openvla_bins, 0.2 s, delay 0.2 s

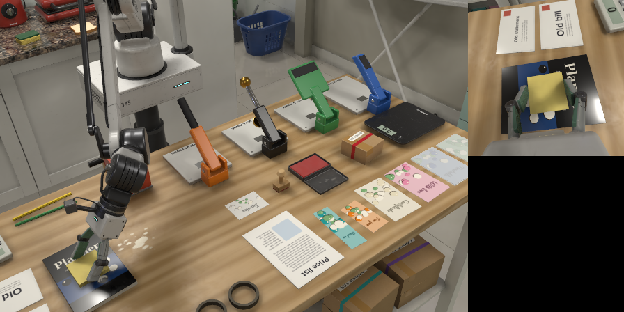R -350 259 1116, -43 88 19, -62 -45 64, 74. Base. Camera 882, -5 -80 -59

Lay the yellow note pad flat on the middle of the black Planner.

128 128 128 127 128 128 195 128 128 128
